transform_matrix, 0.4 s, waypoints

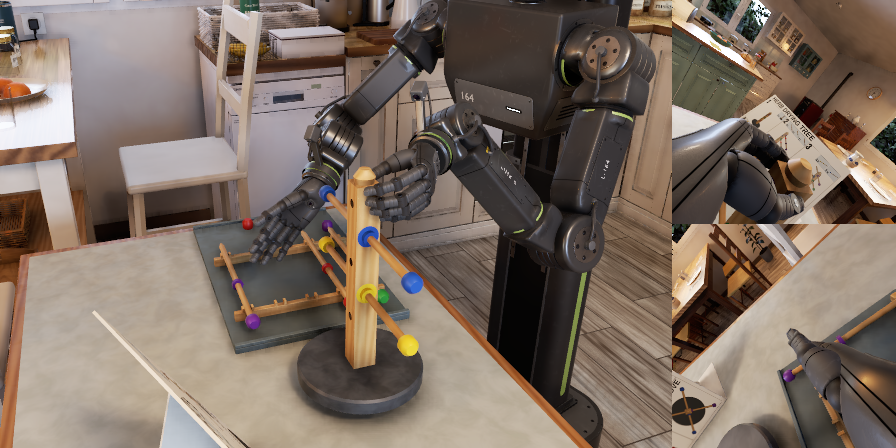R 607 47 147, 46 84 -29, 64 -54 -54, 23, tips 46 87 62, 22 118 85, 4 129 85, -15 122 82, -34 103 71. L 622 239 300, 95 -25 -20, -25 -97 0, 26, tips 10 -20 104, 16 -58 105, 2 -59 105, -11 -60 103, -25 -58 92. Base. Camera 1090 822 611, -53 -73 -44, -81 59 0
right matrix: 0.615 0.643 0.457 0.607 -0.061 -0.538 0.840 0.047 0.786 -0.545 -0.292 0.147; gripper: 0.023; thumb: 0.046 0.087 0.062; index: 0.022 0.118 0.085; middle: 0.004 0.129 0.085; ring: -0.015 0.122 0.082; little: -0.034 0.103 0.071
left matrix: 0.192 -0.254 0.948 0.622 -0.053 -0.967 -0.249 0.239 0.980 -0.003 -0.199 0.300; gripper: 0.026; thumb: 0.010 -0.020 0.104; index: 0.016 -0.058 0.105; middle: 0.002 -0.059 0.105; ring: -0.011 -0.060 0.103; little: -0.025 -0.058 0.092
base: 0.000 0.000 0.000

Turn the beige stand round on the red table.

right matrix: 0.615 0.647 0.451 0.606 -0.056 -0.534 0.844 0.046 0.787 -0.544 -0.292 0.148; index: 0.023 0.120 0.081; middle: 0.004 0.128 0.086; little: -0.034 0.103 0.072
left matrix: 0.163 -0.538 0.827 0.621 -0.104 -0.843 -0.528 0.240 0.981 0.000 -0.193 0.304; gripper: 0.011; thumb: 0.017 -0.055 0.089; index: 0.017 -0.038 0.098; middle: 0.003 -0.048 0.101; ring: -0.010 -0.054 0.101; little: -0.023 -0.056 0.092
base: 0.000 0.000 0.001
